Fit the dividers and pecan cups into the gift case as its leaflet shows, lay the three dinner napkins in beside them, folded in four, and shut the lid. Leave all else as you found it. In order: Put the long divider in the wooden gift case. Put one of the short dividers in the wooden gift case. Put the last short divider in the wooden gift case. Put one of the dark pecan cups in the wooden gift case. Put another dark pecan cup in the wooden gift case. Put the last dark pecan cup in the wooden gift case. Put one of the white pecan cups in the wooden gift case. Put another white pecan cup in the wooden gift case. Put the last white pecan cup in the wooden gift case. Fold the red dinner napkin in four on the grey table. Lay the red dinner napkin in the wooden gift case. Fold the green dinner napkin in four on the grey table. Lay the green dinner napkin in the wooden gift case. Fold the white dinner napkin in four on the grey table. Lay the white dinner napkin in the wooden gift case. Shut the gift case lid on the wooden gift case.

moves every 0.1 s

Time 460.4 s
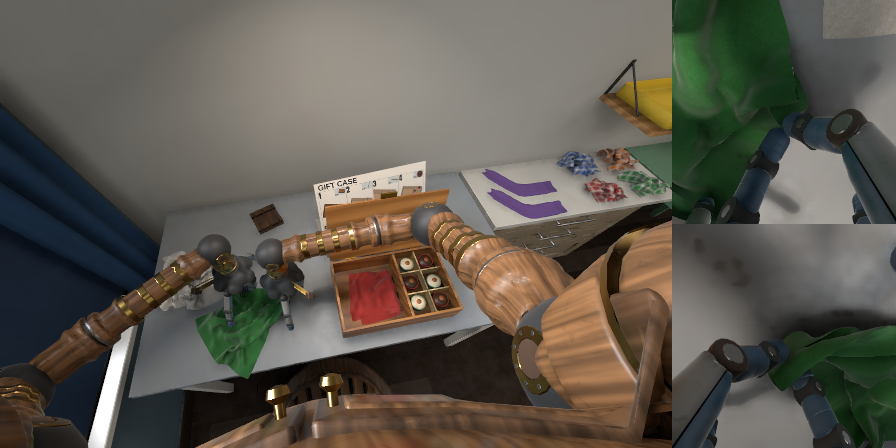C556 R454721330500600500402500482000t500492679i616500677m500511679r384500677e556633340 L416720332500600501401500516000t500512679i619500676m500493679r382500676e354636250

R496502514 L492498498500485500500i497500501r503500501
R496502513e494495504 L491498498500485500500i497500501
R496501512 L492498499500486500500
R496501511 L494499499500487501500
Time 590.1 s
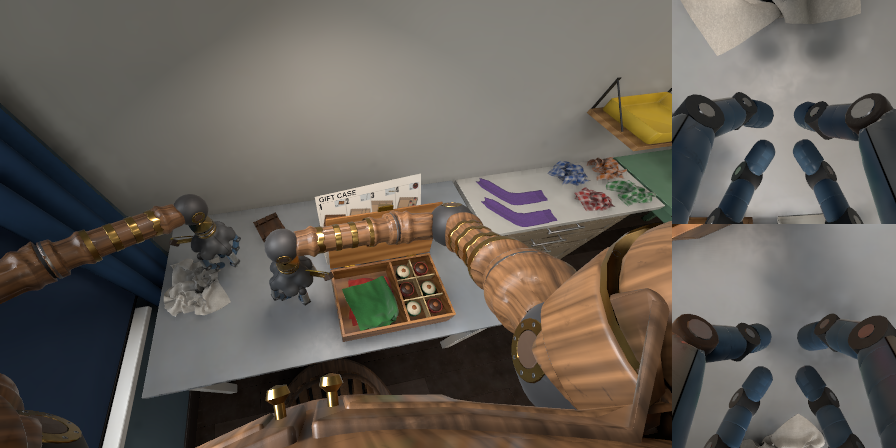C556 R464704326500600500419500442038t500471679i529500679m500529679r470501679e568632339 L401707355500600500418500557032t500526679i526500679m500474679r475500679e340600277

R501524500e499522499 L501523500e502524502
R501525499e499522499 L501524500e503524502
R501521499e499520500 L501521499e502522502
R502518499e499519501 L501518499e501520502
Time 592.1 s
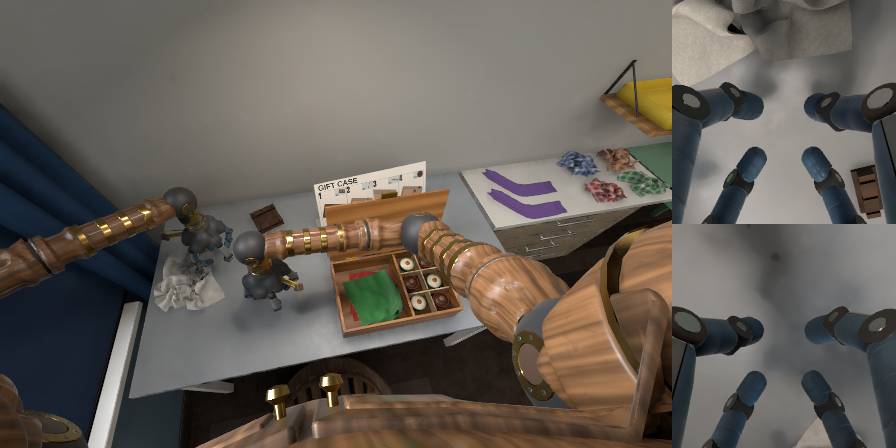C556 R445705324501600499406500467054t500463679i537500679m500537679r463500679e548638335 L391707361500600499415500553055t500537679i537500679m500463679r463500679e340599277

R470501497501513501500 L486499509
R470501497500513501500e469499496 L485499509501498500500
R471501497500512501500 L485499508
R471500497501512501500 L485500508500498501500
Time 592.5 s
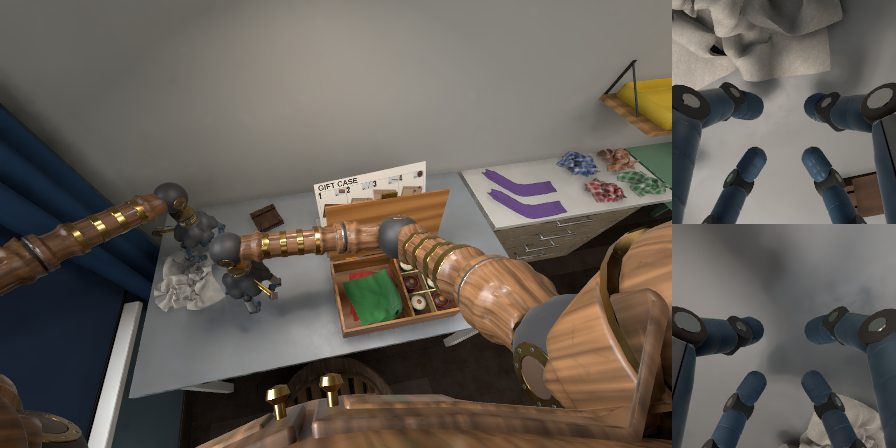C556 R431706324501600499401501486054t500463679i537500679m500537679r463500679e534638333 L384707365500600500414500551055t500537679i537500679m500463679r463500679e340599277

R470501496501512501500 L486500508500498501500
R470501496501512501500 L487499508500498500500
R471502497500512501500 L486500508500498500500e502499505
R471504497500512501500 L486502508501498501500e503499506
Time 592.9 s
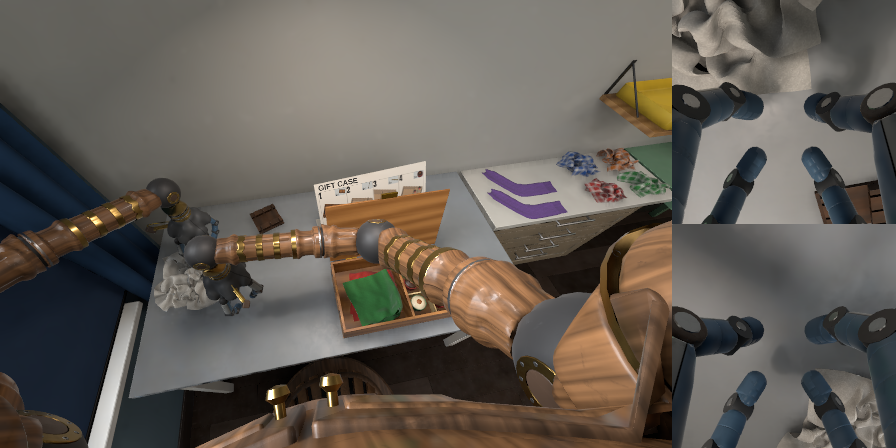C556 R417707322501600499400501505054t500463679i537500679m500537679r463500679e521637330 L377707369500600499412501548055t500537679i537500679m500463679r463500679e341599279

R472505497501509501500 L486503507
R473507497501504501500 L487504506501499502500
R473509498 L488505506502499504500
R473510498501500502500 L488506506503500505500
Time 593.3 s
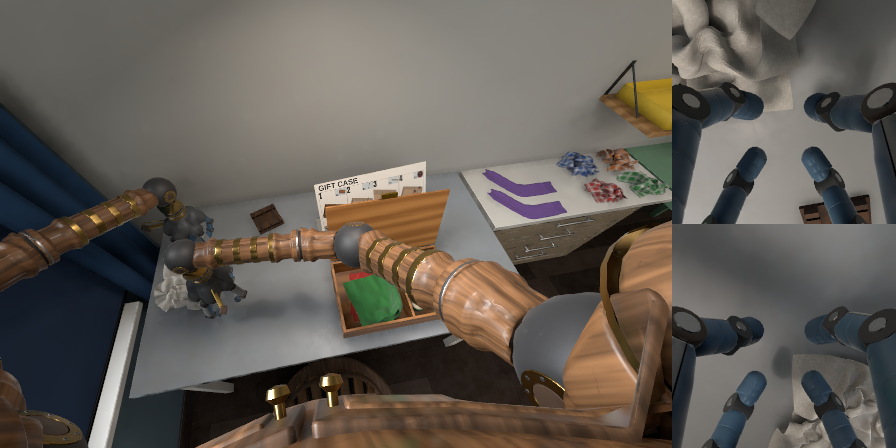C556 R405711322502600499401502513054t500463679i537500679m500537679r463500679e508634326 L371710373497600501412497547055t500537679i537500679m500463679r463500679e342599280

R475510498e473490493 L489507505503500506500
R478510498 L491507504503500506500
R482508499 L493505503503500504500
R487506499500500501500 L495504502502500503500
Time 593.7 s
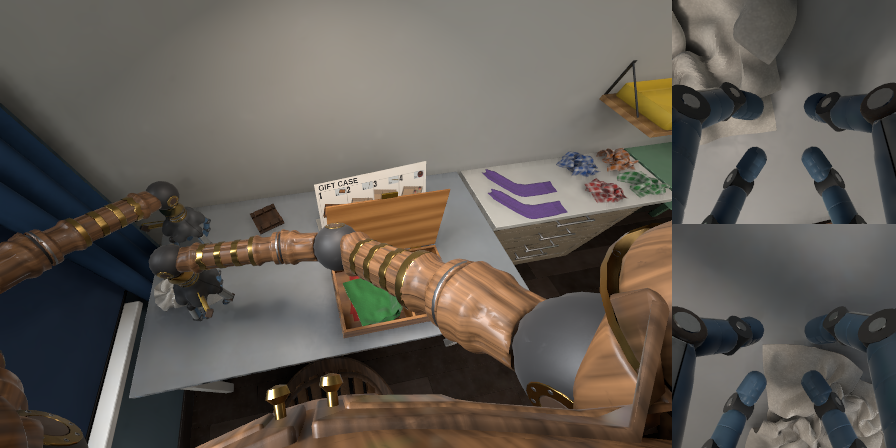C556 R394715321501600500401501514054t500463679i537500679m500537679r463500679e497630322 L366713375490599505412489546055t500537679i537500679m500463679r463500679e343600281

R492503499 L497502501501500503500
R496501499 L498501500501500502500
R499500500
hold
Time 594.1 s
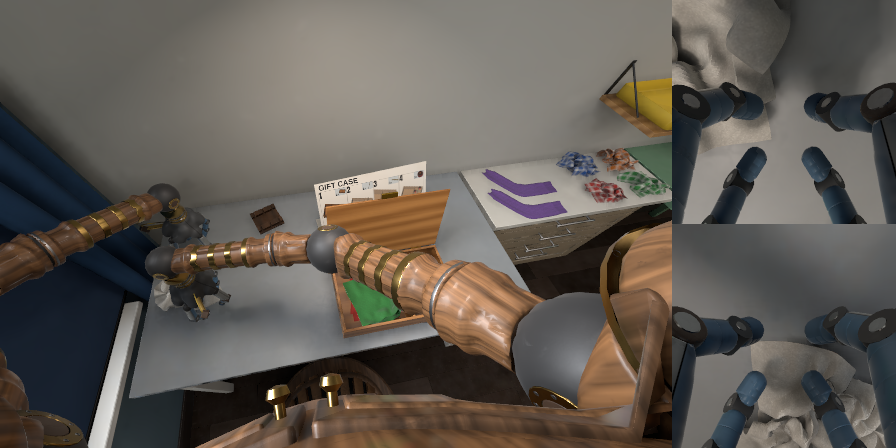C556 R391717321501600500401501514054t500463679i537500679m500537679r463500679e494629320 L364714376488599506412486546055t500537679i537500679m500463679r463500679e343600281

R501499499
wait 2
L503500500
L505501501500500499500
L508502501500500497500
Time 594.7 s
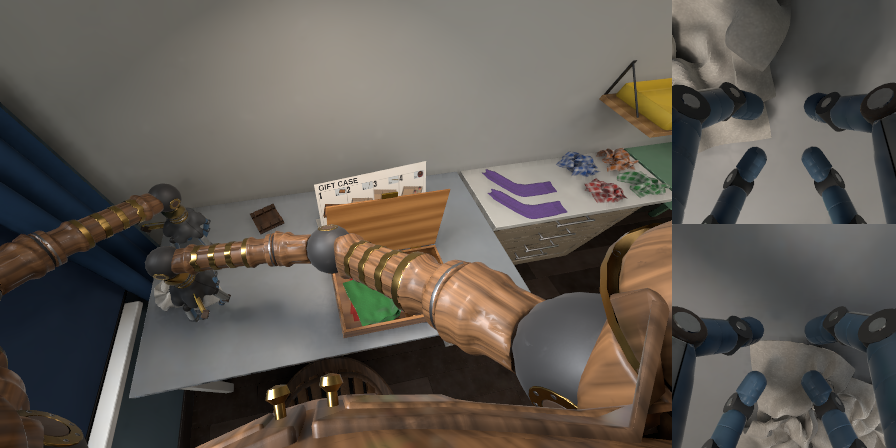C556 R391717321500600500401500514054t500463679i537500679m500537679r463500679e494629320 L365715376488599506412487546055t500537679i537500679m500463679r463500679e344601281

L511504502500500496500
L514506503500500495500
L516506503500500494500e507508506
L516506503500500494500e507507505
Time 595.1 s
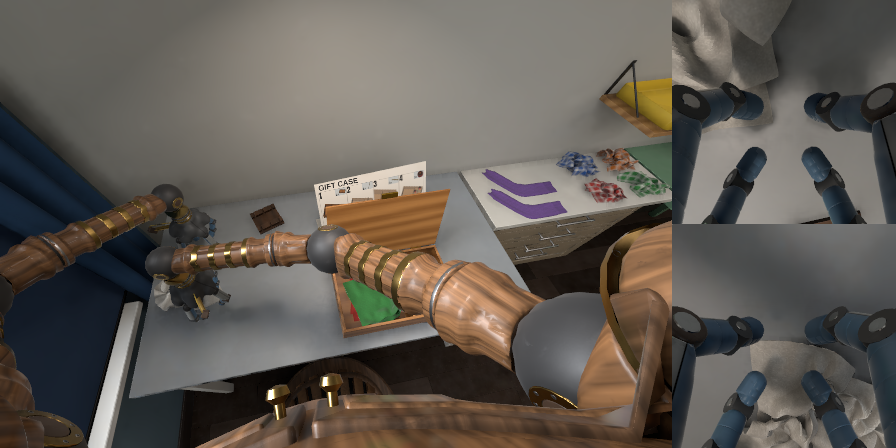C556 R391717321500600500401500514054t500463679i537500679m500537679r463500679e494629320 L371718377496600506412494546055t500537679i537500679m500463679r463500679e345604282

L515507503501500495500
L512509503501500496500
L509511502500500497500
L505512500
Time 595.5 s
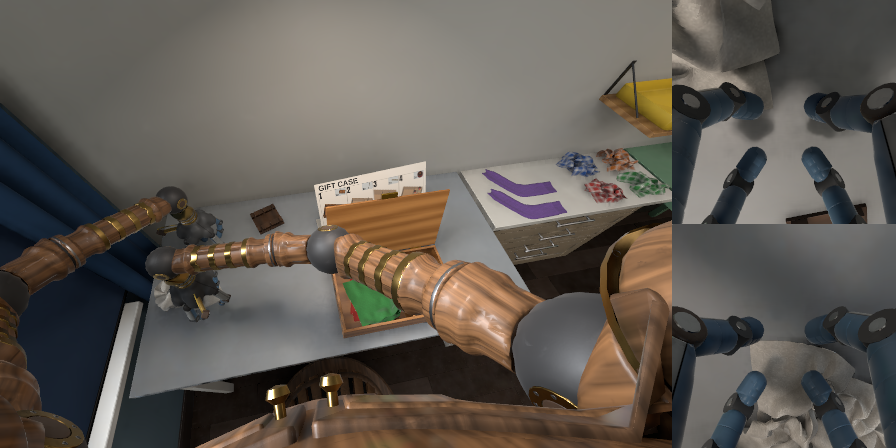C556 R391717321500600500401500514054t500463679i537500679m500537679r463500679e494629320 L376722379503600506411500546055t500537679i537500679m500463679r463500679e348608284

L502512499
L501508499
L501504499
hold
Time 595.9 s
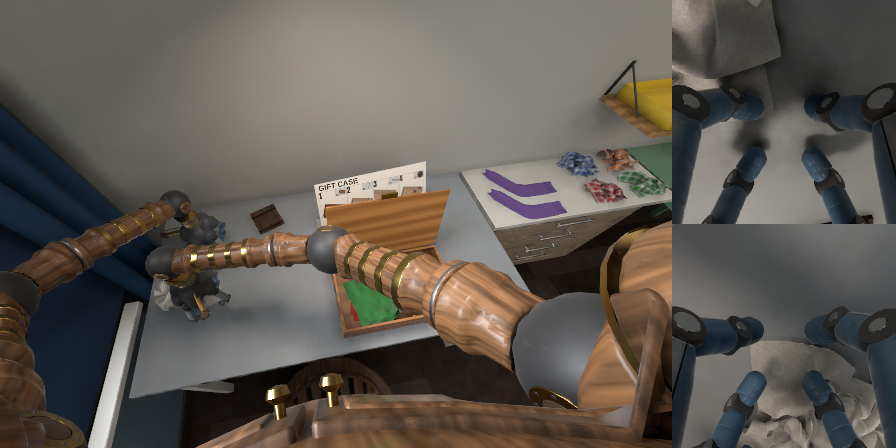C556 R391717321500600500401500514054t500463679i537500679m500537679r463500679e494629320 L376726379503600506411500546055t500537679i536500678m500463679r463500679e350610284

hold
hold
L502500500
L504500500i502500501
L506500500
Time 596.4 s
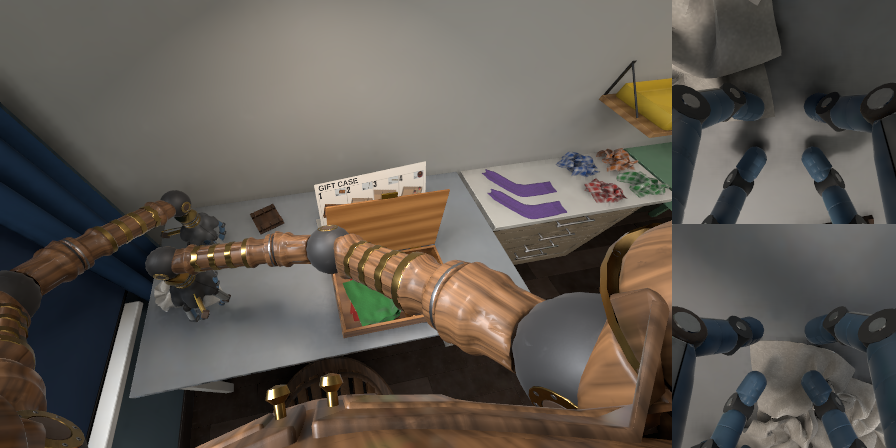C556 R391717321500600500401500514054t500463679i537500679m500537679r463500679e494629320 L376727379502600506411500546055t500537679i536500678m500463679r463500679e350611284

L508500501
L510500502
L511500502i502499501
L511500502
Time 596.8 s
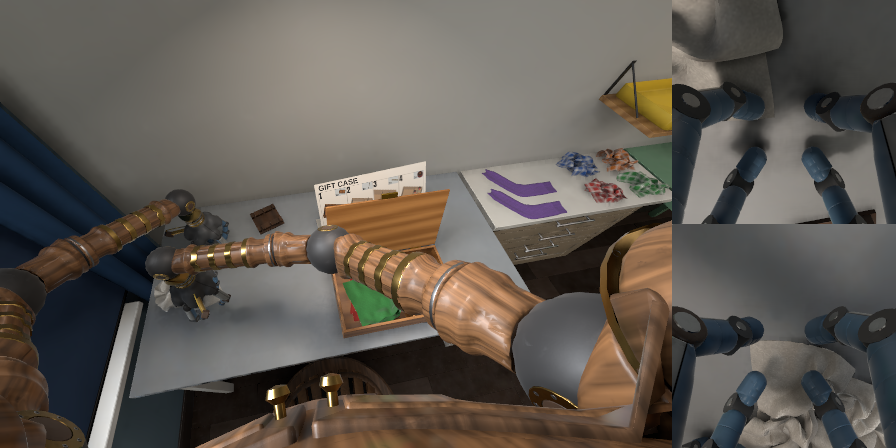C556 R391717321500600500401500514054t500463679i537500679m500537679r463500679e494629320 L380727380502600506411500546055t500537679i537501678m500463679r463500679e351611286

L511500502
L511500502i502499502
L511500502e505501508
L511500502e504500507
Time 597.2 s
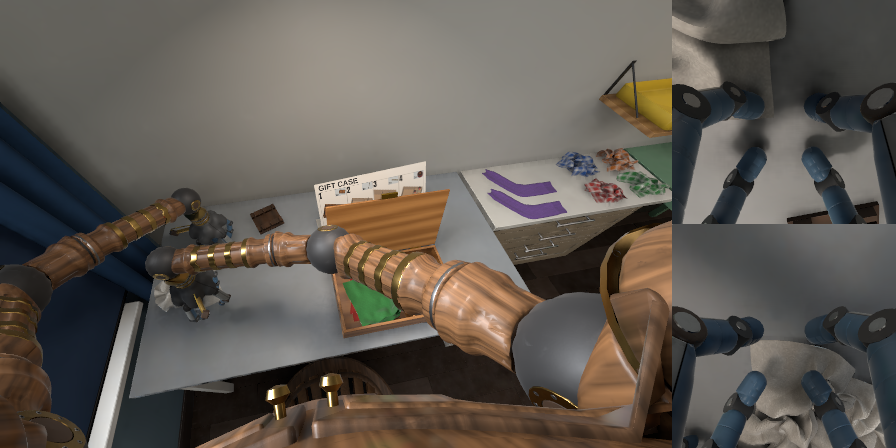C556 R391717321500600500401500514054t500463679i537500679m500537679r463500679e494629320 L384726382502600505411499546055t500537679i537501679m500463679r463500679e352611288

L511501502i502498501
L511501502
L511501502i503498501
L510501501
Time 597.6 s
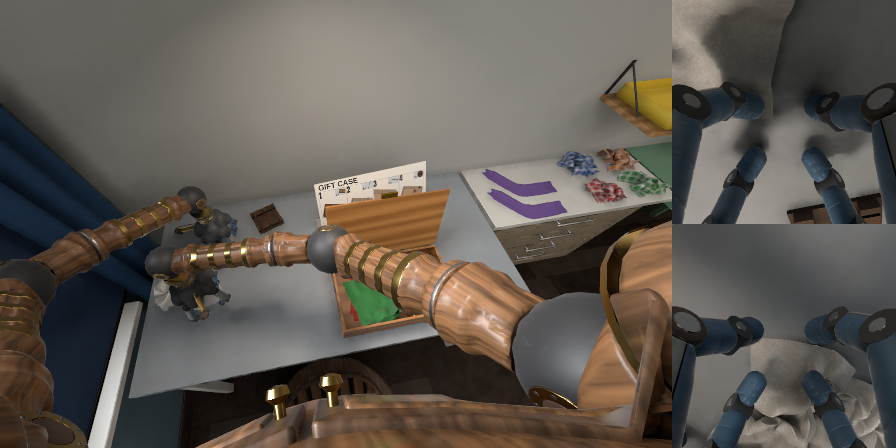C556 R391717321500600500401500514054t500463679i537500679m500537679r463500679e494629320 L388726383502600505411499546055t500537679i537501679m500463679r463500679e354611290

L509501501
L507501501i502498501
L505501500
hold
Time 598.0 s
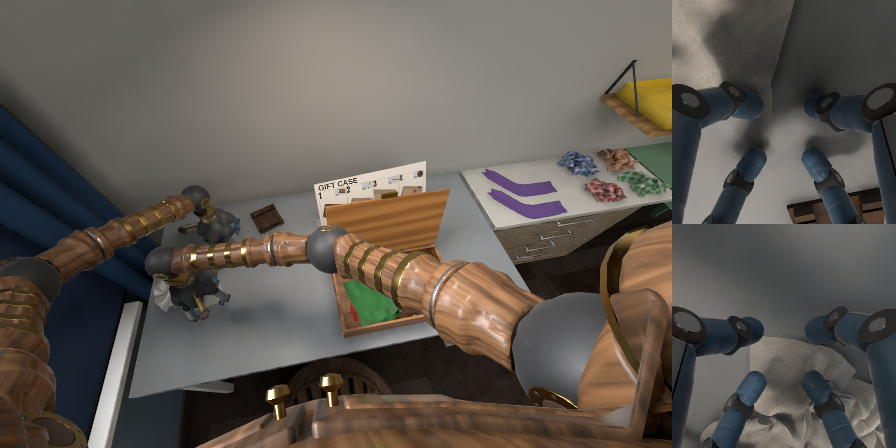C556 R391717321500600500401500514054t500463679i537500679m500537679r463500679e494629320 L390726384502600505411499546055t500537679i538500679m500463679r463500679e355611291

Li502498501
hold
Li502497501
L502500499
L502498499
L502496499
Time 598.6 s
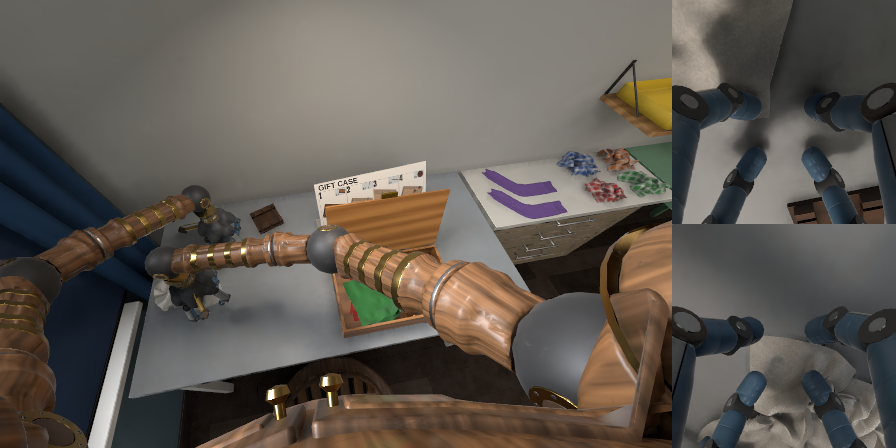C556 R391717321500600500401500514054t500463679i537500679m500537679r463500679e494629320 L390726383502600506411500546055t500537679i539498680m500463679r463500679e355611291

L500491498
L498487498i499502500
L494488497499500500500i498502499
L489491496498500501500i498502499
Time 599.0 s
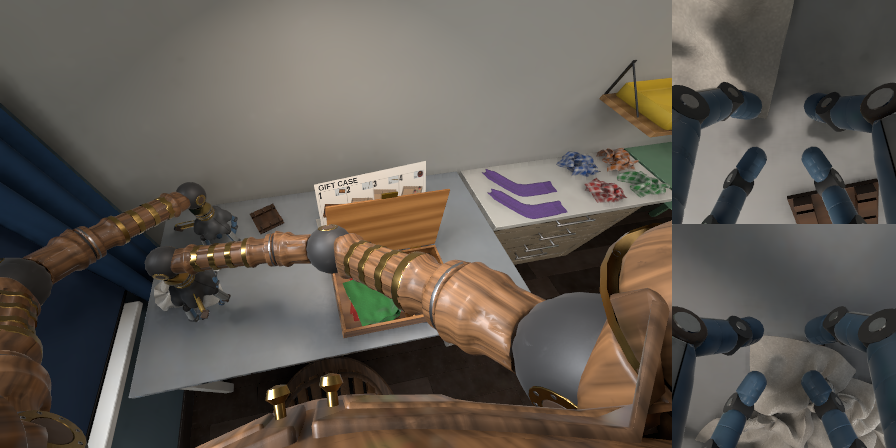C556 R391717321500600500401500514054t500463679i537500679m500537679r463500679e494629320 L388721383502600505411500546055t500537679i538499679m500463679r463500679e353609290

L485493496498500501500
L484495495497500501500e498493502
L485496494497500501500
L487495496498500501500
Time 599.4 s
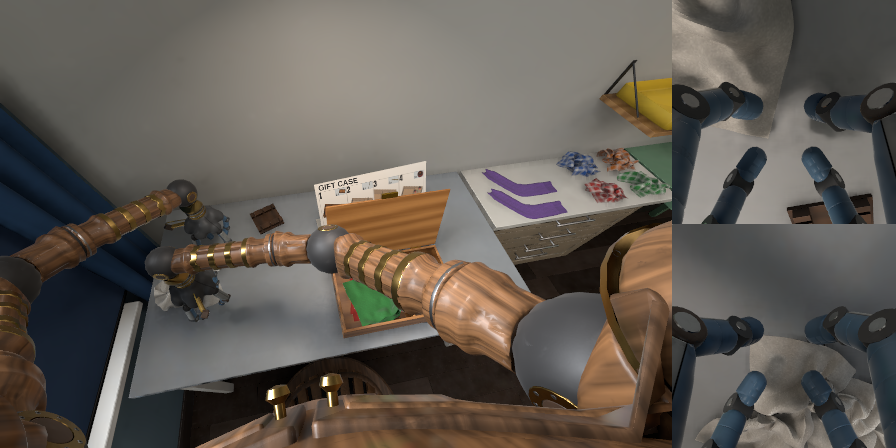C556 R391717321500600500401500514054t500463679i537500679m500537679r463500679e494629320 L381720381501600501411500546055t500537679i537500679m500463679r463500679e351606289

L491496497498500501500
L495498497
L499499498
hold
hold
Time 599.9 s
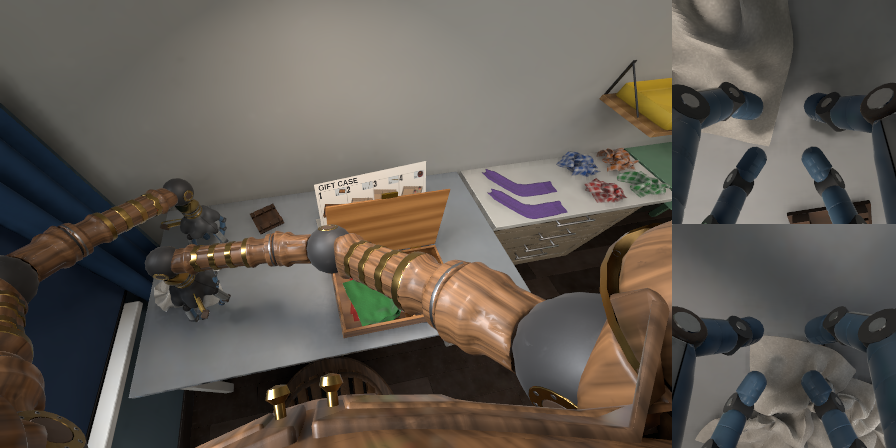C556 R391717321500600500401500514054t500463679i537500679m500537679r463500679e494629320 L379719380500600500411500546055t500537679i537500679m500463679r463500679e350605289

R500499498
R499499497
R497500496 L501499499500501501500
R495500494500499500500
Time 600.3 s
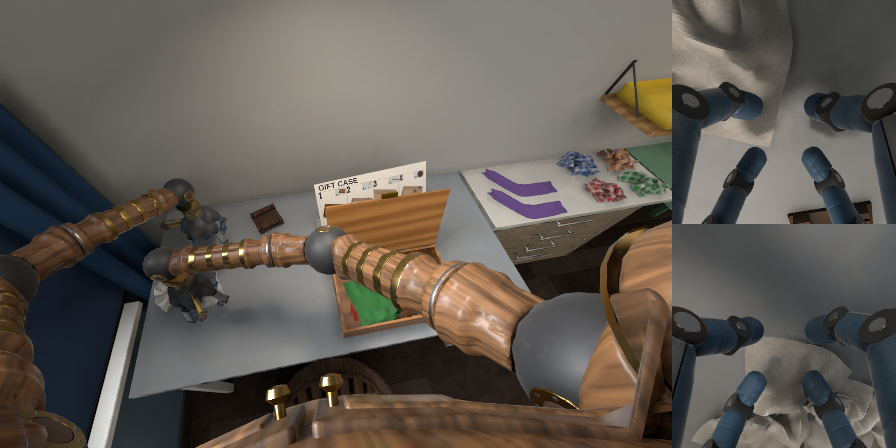C556 R390717320500600500401500513054t500463679i537500679m500537679r463500679e493629319 L379719380500600500412500547055t500537679i537500679m500463679r463500679e350605289

R494500492 L502500499500502500500
R493499492500499500500
R492500492500498500500 L502500499501501500500
R492500491 L501500500501502500500
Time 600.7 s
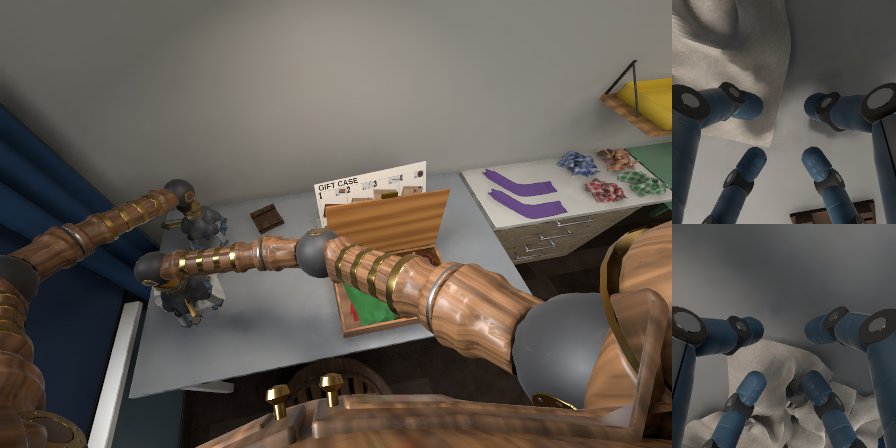C556 R386717317501600499401501511054t500463679i537500679m500537679r463500679e489627317 L379720380500600500413500549055t500537679i537500679m500463679r463500679e351606289

R493500491500499501500
R493500491500498501500 L502499499500501500500
R493500492 L502499499500502500500
R492500491501499500500 L502500499
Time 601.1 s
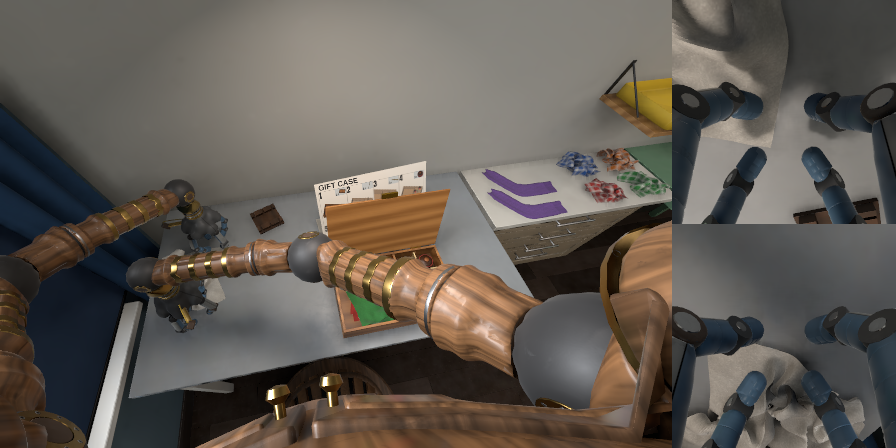C556 R382718313500600499400500509054t500463679i537500679m500537679r463500679e485626314 L379720380500600500414500551055t500537679i537500679m500463679r463500679e351606289

R492499491501499500500 L501500499500501501500
R492499491500499500500 L501500499500502501500
R493500492500499500500
R493500492500498501500 L502500500500501500500
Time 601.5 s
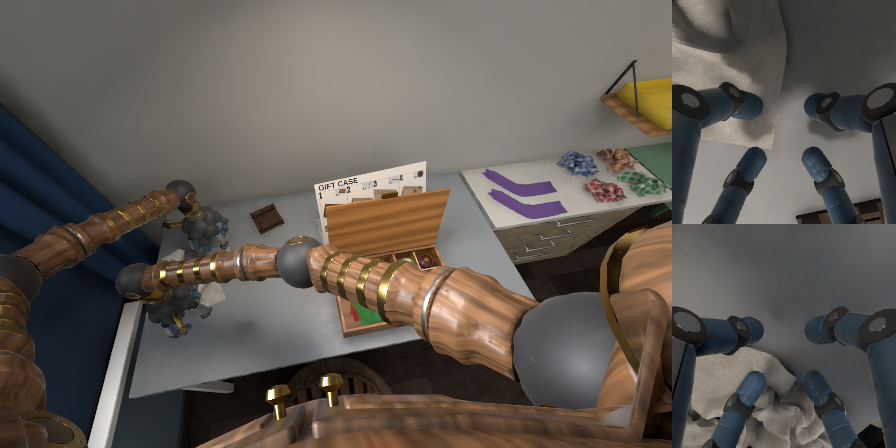C556 R378718310501600500400501507054t500463679i537500679m500537679r463500679e480624310 L379721380499600500415499553055t500537679i537500679m500463679r463500679e351606290

R493500492 L502500500500501500500
R493500491500499500500 L502500499501502500500
R493500491500499500500 L501499499501502500500
R492499491 L501499499
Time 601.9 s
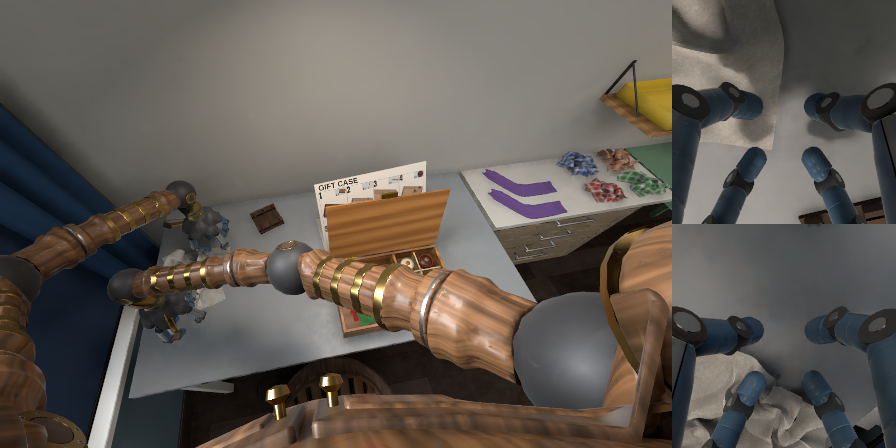C556 R374719306501600499400501505054t500463679i537500679m500537679r463500679e476622306 L379721380500600501417499555055t500537679i537500679m500463679r463500679e351606289

R492499492500498500500 L502500500500501500500
R493500492 L502500500500502500500
R493500491500499501500 L501500499500502500500
R493499491501499501500
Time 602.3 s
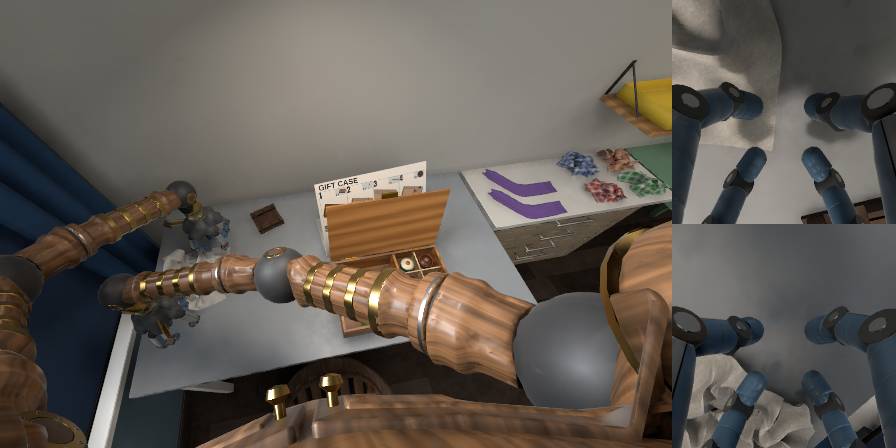C556 R370719303501600499400501503054t500463679i537500679m500537679r463500679e471620301 L380722380500600500418500557055t500537679i537500679m500463679r463500679e351606290

R493499491501498500500 L502499499500501500500
R493500492 L502499500500502500500
R493500492500499500500
R493500491 L501500499501502501500
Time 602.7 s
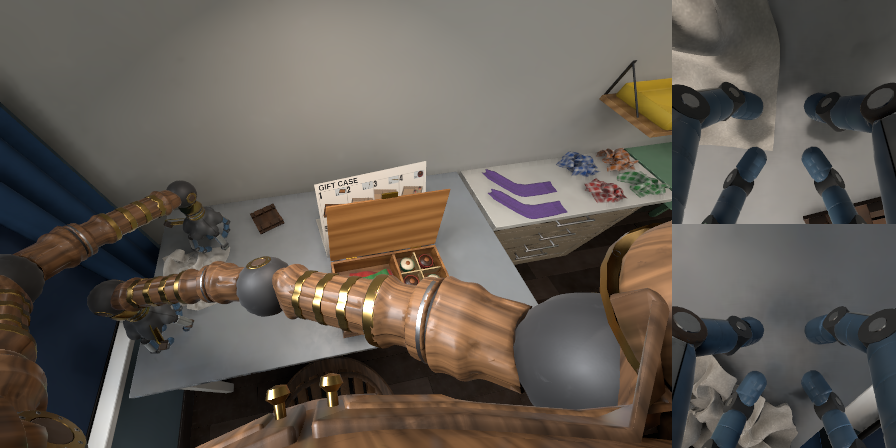C556 R366720299502600499400502501054t500463679i537500679m500537679r463500679e465617294 L380722381500600501419500559055t500537679i537500679m500463679r463500679e352606290

R493499491500499501500 L502500499
R493499492500498501500 L502500499500501500500
R494499493 L502500499500502500500
R496498492e475476455
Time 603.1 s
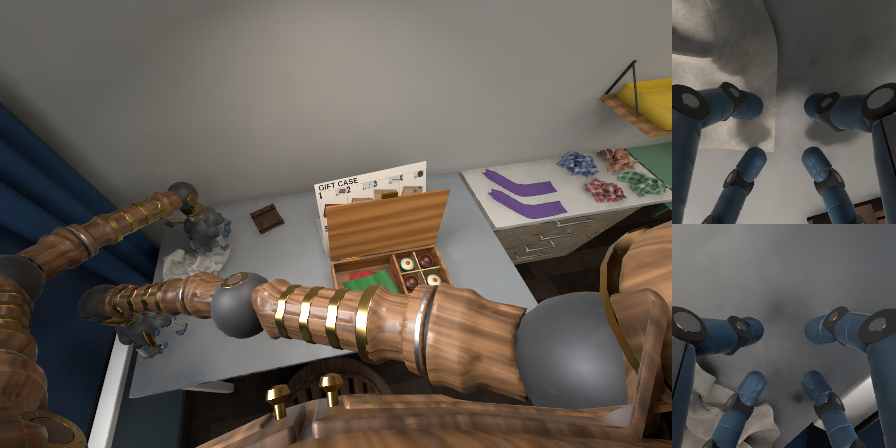C556 R361720297501600499400501499054t500463679i537500679m500537679r463500679e458611283 L380722381499600501421499561055t500537679i537500679m500463679r463500679e352607290

R500498493501499500500e483481465 L501499499500501500500
L501499499500501500500
L502500500500501500500
hold
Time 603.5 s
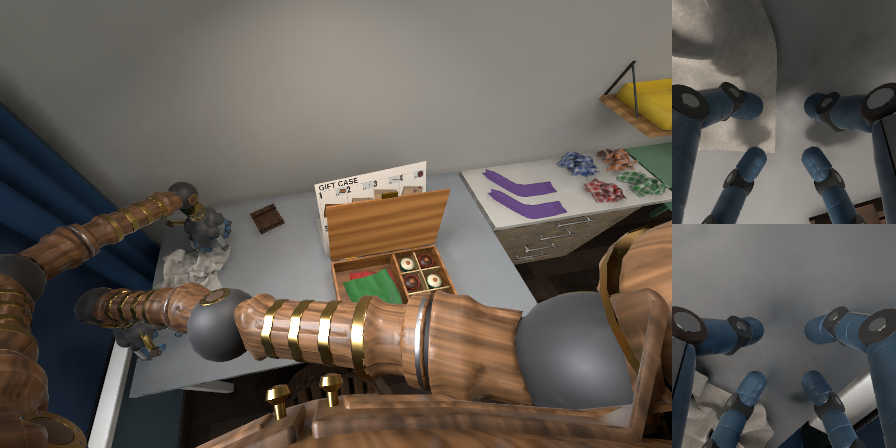C556 R361721296501600499400501498054t500463679i537500679m500537679r462500679e454607275 L380723381500600501422499562055t500537679i537500679m500463679r463500679e352607291

R505497499
L501498499
hold
hold
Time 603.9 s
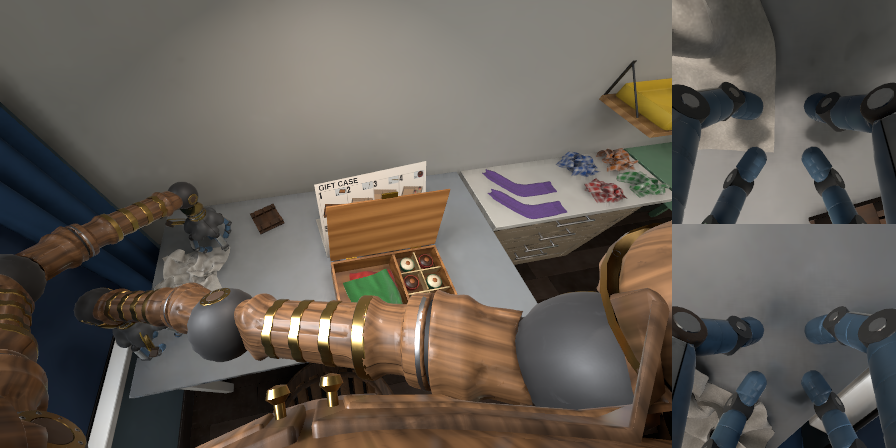C556 R361721295501600499400501498054t500463679i537500679m500537679r462500679e454607275 L380723381500600501422499562055t500537679i537500679m500463679r463500679e352607290

hold
L501498499
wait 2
Rt500502500i498500500m500499500r502500500 L500498498t500497500i498500500m500502500r502500500
R504496498t500506500i495500500m500495500r506500500 L500498497t500494500i495500500m500505500r506500500
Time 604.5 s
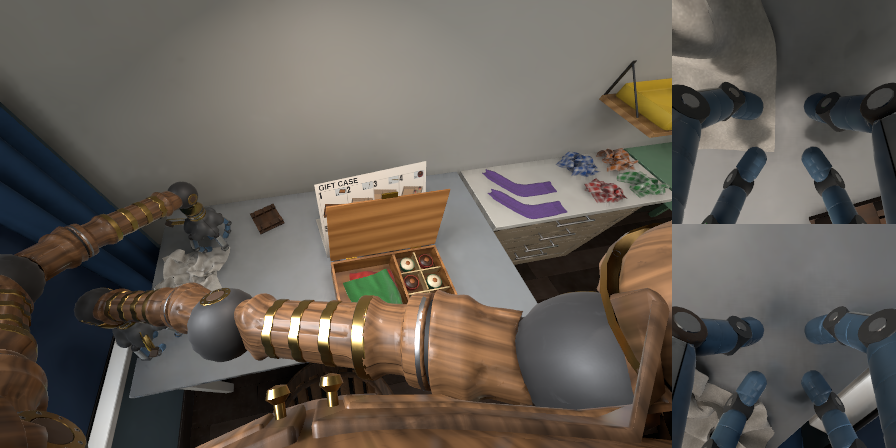C556 R361721295501600499400501498054t500463679i537500679m500537679r463500679e454607274 L380722381500600501422499562054t500536679i537500679m500463679r463500679e352607290

L500499497t500494500i495500500m500505500
Rt500506500i495500500m500495500r506500500 L500499497t500494500i495500500m500505500r506500500
Rt500506500i495500500m500495500r506500500 Lt500494500i495500500m500505500r506500500
Rt500506500i495500500m500495500r506500500 Lt500494500i495500500m500505500r506500500
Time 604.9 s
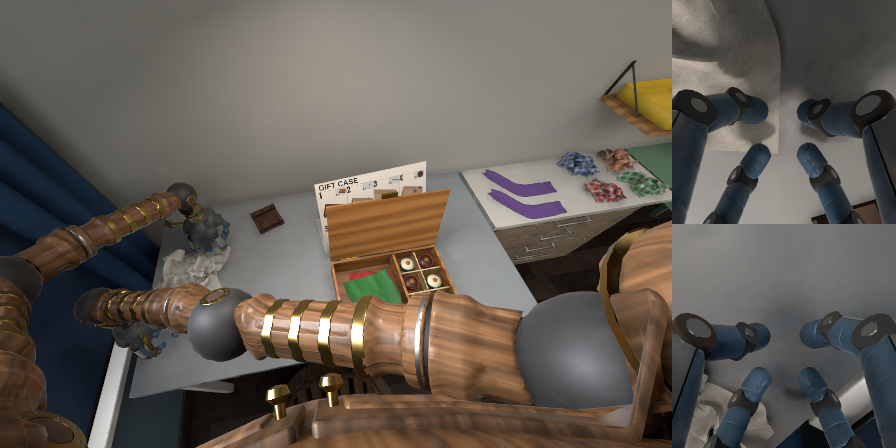C556 R361720295501600499400501498040t500471679i531500679m500531679r470500679e454607275 L380722380500600501422499562039t500528679i531500679m500469679r470500679e351606289

Rt500506500i495500500m500495500r506500500 Lt500494500i495500500m500506500r506500500
Rt500506500i495500500m500495500r506500500 Lt500494500i494500500m500506500r506500500
Rt500506500i495500500m500495500r506500500 Lt500494500i494500500m500506500r506500500
Rt500506500i495500500m500495500r507500500 Lt500494499i494500499m500506499r506500499
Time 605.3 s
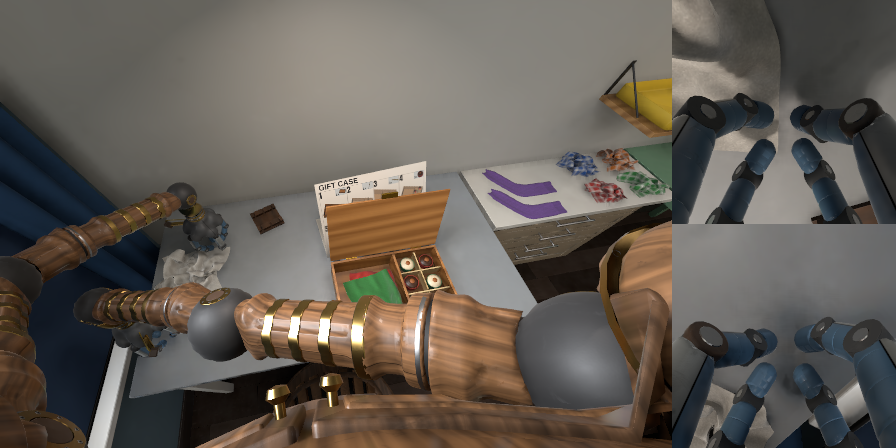C556 R361720295501600499400501498026t500479679i525500679m500525679r477500680e454607275 L380722380500600501422499562025t500520679i524500679m500476679r477500680e351606289

R505497499t500506500i494500500m500494500r507500500 Lt500494499i494500499m500506499r507500499
R505496499t500506500i494500500m500494500r507500499e506506513 L501497499t500494500i495500500m500506500r506500500
R505494499t500506500i494500500m500494500r507500499e512509523 L501495499i496500500r505500500
R506492499t500506499i494500499m500494499r507500499e512508523 L502493499t500495500i495500500m500505500r506500500
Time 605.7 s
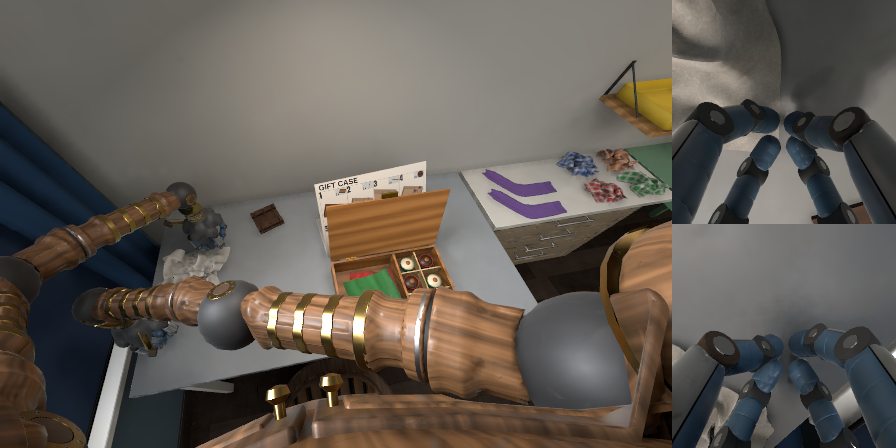C556 R361719296501600500400501498012t500487680i518500679m500518679r485500679e456609281 L380721380500600501422499562011t500513679i518500679m500482679r484500679e351606289

R505489499t500506499i494500499m500494499r506500499e509505517 L502490499t500495500i495500500m500506500r506500500
R504487498500500501500t500506500i494500500m500494500r506500500e507504513 L501488499t500494500i495500500m500506500r506500500
R503486498t500505499i495500500m500495500r506499499e505501510 L501487499i495500500m500506500r507500499
R503487498i494499500m500494500e502498506 L501487499499500500500i494500499m500507499
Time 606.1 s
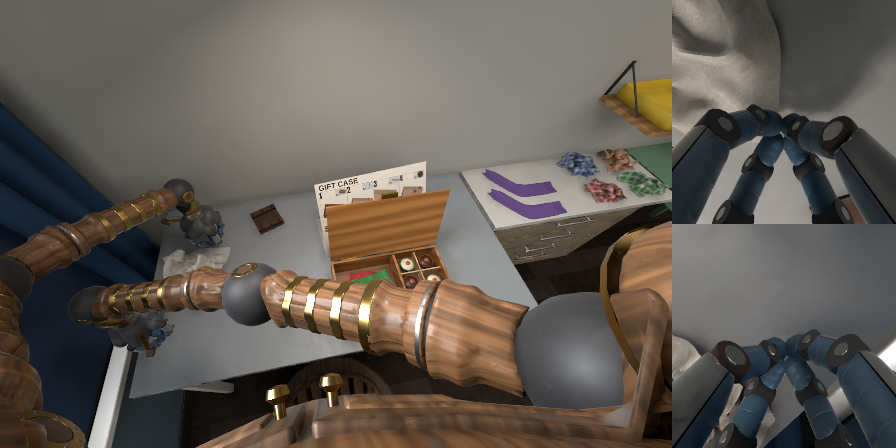C556 R361715295500600500400500498003t500491681i514501680m501513680r488501681e461613289 L380717380500600501422499562002t500509681i514500680m500487680r488499681e349604288

R503487499t500504498i492499499m499492499 L501487499i493500499
R503486499500500500500t500507497i493499496m499493496r509499496 L501487500t500496498i496500498m500505498
R503487500i493500495m499493495r510499495 L502488500t500493497i493500496m500508496r510501495e499493503
R502489499500500501500t500506497i494500496m500494496r509499496 L502489499
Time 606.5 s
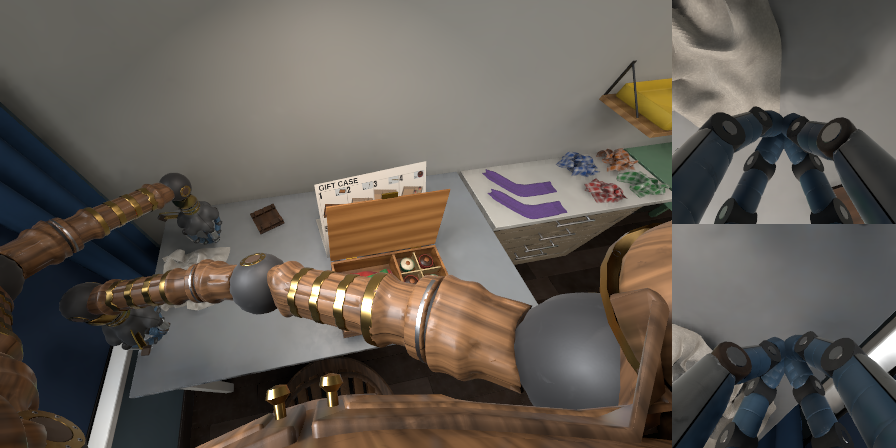C556 R361710295500600500400500499001t500491681i512500681m500511681r489501681e463613294 L380713380500600500422500562001t500509681i513500681m500489681r488499682e348600289

R502490499t500506496i492500496m500493496r510499495 L501490499499500500500t500494496r510500495
R502493499 L501493499t500495497i494500497m500507496r509500496
R502495499i492500496r509500495 L501495500t500495497r509500496
Lt500494496i493500496m500508495r510500494
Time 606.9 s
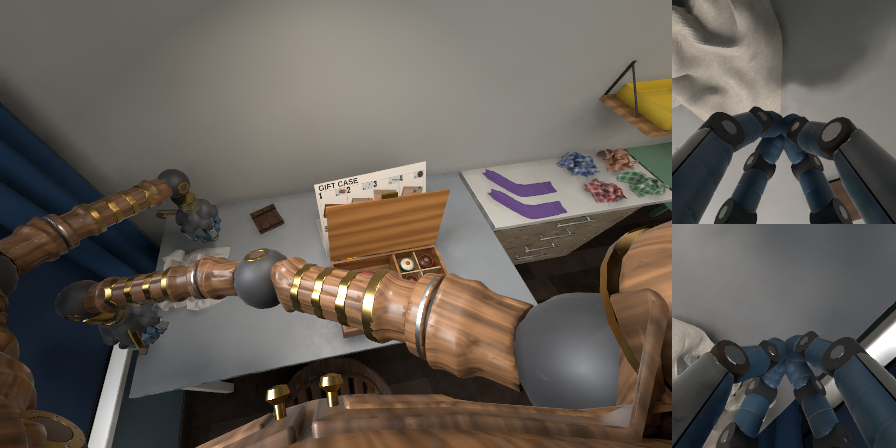C556 R361707295499600500400499499001t500491680i512501680m501512680r489501681e464613296 L380709380500600499422500562000t500509681i513500680m500489681r488499682e347599289

Ri493500496 Lr509500494
hold
Rt500505497m500493496 Lt500495497r509499495
hold
Rr508500496 Lr509499496
Lm501507496
Rm500494496 Lr508499496
Rr507501495 Lt500495497
R503498499i494501496
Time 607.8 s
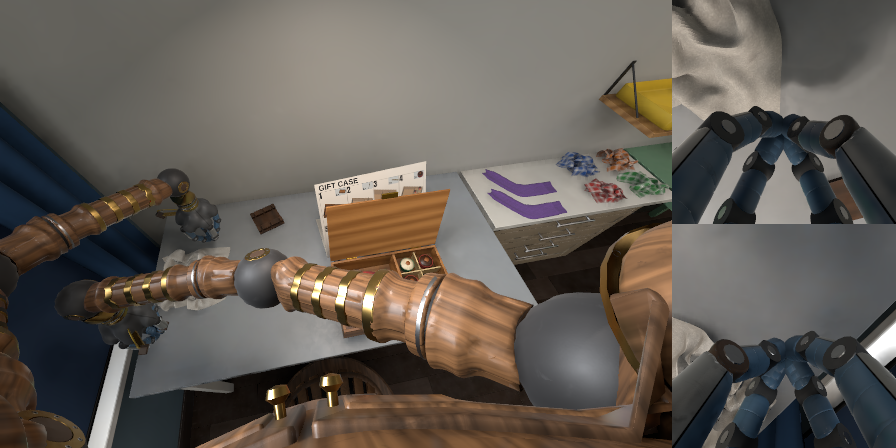C556 R362707295499600500400499499002t500491680i512501680m501512680r489502680e464613297 L380709380500600499422500562001t500509680i513500680m501489680r488499681e348599289

Rt500504497r507501496 Lt500496497i494499497
Rm501494497 Lr508499496
R502499500t500499498i498500498m501498498r502501498 L502500499t500501498i499499497m501502497r502498497
R504499501t500484501i512500500m501512500r487501500 Lt500515500i512499499m501488499r487498499
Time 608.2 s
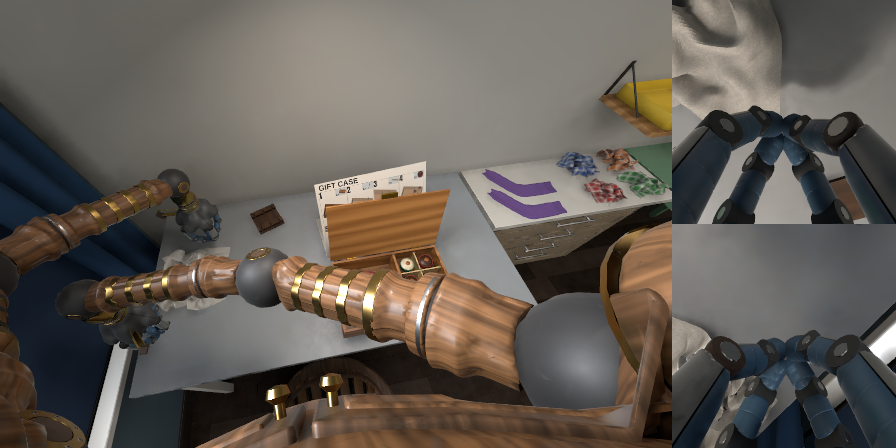C556 R362707295499600500400499499004t500489679i513501679m501513679r488502680e465614297 L380710380500600499422500562003t500511679i514500679m501488679r488499680e348599289

R506500502500501500500t500475500i525500501m500525501r476501500 L501500500500501500500t500527501i523499500m501474502r474498501
R509500504500502500500t500475500i524500500m500524500r473500500 L501500500t500523500i524500501m500474500r474500500
R512501507500502500500t500485499r482499500 L502502500t500515499i516500500
R515501509500503500500 L502503500501501500500t500505499i507501500m499493499r493501499
